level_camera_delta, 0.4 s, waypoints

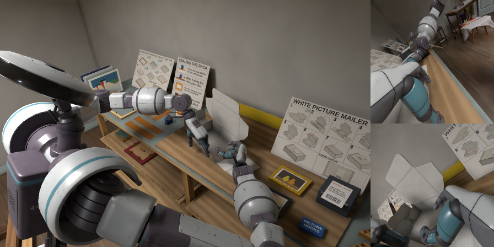R 118 859 1009, -62 28 73, 76 2 64, 40, tips 33 17 147, 21 100 149, 9 55 93. L -8 865 1019, 0 100 1, -68 0 73, 67, tips 22 2 153, 21 -118 155, 9 -54 93. Base. Camera 938, -5 57 82, 100 9 0

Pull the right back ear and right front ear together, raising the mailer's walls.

R500517501501501500474t473524500i500498501m499498491 L501502501500500500501t500500500i500500500m500500500 B500500500
